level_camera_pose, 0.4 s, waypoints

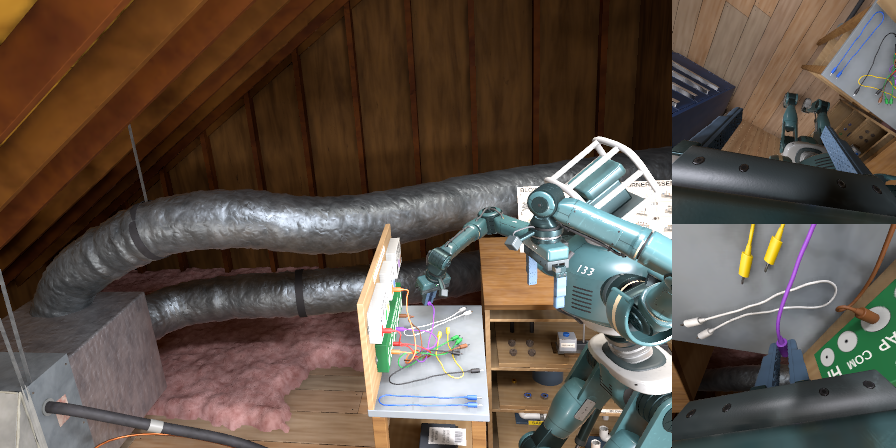R 224 938 1809, -19 91 37, -91 -1 -42, 12. L 399 590 1133, 0 100 0, -14 0 99, 110. Base. Camera 1038, -4 32 95, 99 11 0
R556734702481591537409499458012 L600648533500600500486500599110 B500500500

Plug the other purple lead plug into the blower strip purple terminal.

R558712706467590527436499423000
